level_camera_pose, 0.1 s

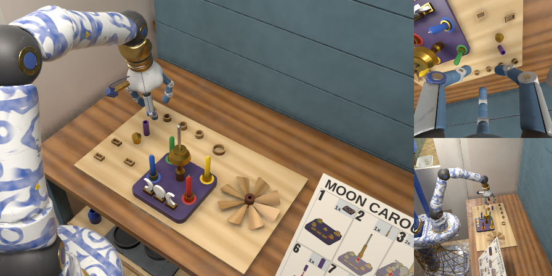R -115 739 826, 13 98 14, -11 -13 99, 50, tips 0 -33 147, 29 16 146, -29 16 147. Camera 921, 2 72 69, 100 -3 0
R471685456513598514489487599050t500500500i500500500m500500500

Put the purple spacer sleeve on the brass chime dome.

R467694464517596521479483596050m500499500
